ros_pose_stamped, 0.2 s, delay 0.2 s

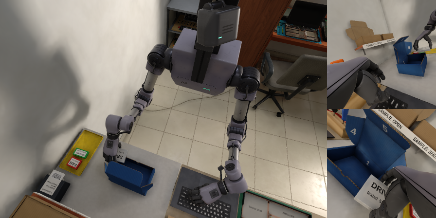R 489 -310 926, 0 0 -100, 99 15 0, 71, tips 15 2 124, 24 88 125, 5 88 125, -14 88 122, -35 82 109. L 523 152 944, 10 -54 -84, -74 52 -42, 29, tips 15 -25 125, 22 -69 126, 5 -69 126, -13 -69 122, -33 -70 109. Base. Camera 708 43 1921, -51 -18 -84, -35 94 1
right_pose: {position: {x: 0.4885, y: -0.3098, z: 0.9256}, orientation: {x: 0.653, y: 0.757, z: 0.001, w: 0.000}}
right_gripper: {position: 0.0710}
right_thumb: {thumb_x: 0.0149, thumb_y: 0.0022, thumb_z: 0.1240}
right_index: {index_x: 0.0242, index_y: 0.0880, index_z: 0.1251}
right_middle: {middle_x: 0.0050, middle_y: 0.0884, middle_z: 0.1249}
right_ring: {ring_x: -0.0145, ring_y: 0.0883, ring_z: 0.1219}
right_little: {little_x: -0.0354, little_y: 0.0819, little_z: 0.1094}
left_pose: {position: {x: 0.5226, y: 0.1522, z: 0.9436}, orientation: {x: 0.402, y: -0.870, z: 0.276, w: 0.070}}
left_gripper: {position: 0.0290}
left_thumb: {thumb_x: 0.0151, thumb_y: -0.0248, thumb_z: 0.1247}
left_index: {index_x: 0.0224, index_y: -0.0690, index_z: 0.1258}
left_middle: {middle_x: 0.0050, middle_y: -0.0685, middle_z: 0.1255}
left_ring: {ring_x: -0.0127, ring_y: -0.0689, ring_z: 0.1217}
left_little: {little_x: -0.0328, little_y: -0.0696, little_z: 0.1092}
base: {forward: 0.0000, left: 0.0000, turn_left: 0.000}

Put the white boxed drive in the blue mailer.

right_pose: {position: {x: 0.5152, y: -0.2319, z: 0.9225}, orientation: {x: 0.646, y: 0.763, z: 0.001, w: 0.000}}
right_gripper: {position: 0.0565}
right_thumb: {thumb_x: 0.0157, thumb_y: 0.0150, thumb_z: 0.1241}
right_index: {index_x: 0.0233, index_y: 0.0802, index_z: 0.1251}
right_middle: {middle_x: 0.0050, middle_y: 0.0848, middle_z: 0.1248}
right_ring: {ring_x: -0.0144, ring_y: 0.0862, ring_z: 0.1221}
right_little: {little_x: -0.0356, little_y: 0.0819, little_z: 0.1094}
left_pose: {position: {x: 0.5225, y: 0.1522, z: 0.9437}, orientation: {x: 0.402, y: -0.870, z: 0.277, w: 0.070}}
left_gripper: {position: 0.0288}
left_thumb: {thumb_x: 0.0152, thumb_y: -0.0256, thumb_z: 0.1244}
left_index: {index_x: 0.0228, index_y: -0.0683, index_z: 0.1253}
left_middle: {middle_x: 0.0050, middle_y: -0.0685, middle_z: 0.1256}
left_ring: {ring_x: -0.0132, ring_y: -0.0694, ring_z: 0.1218}
left_little: {little_x: -0.0330, little_y: -0.0694, little_z: 0.1091}
base: {forward: 0.0000, left: -0.0001, turn_left: 0.000}
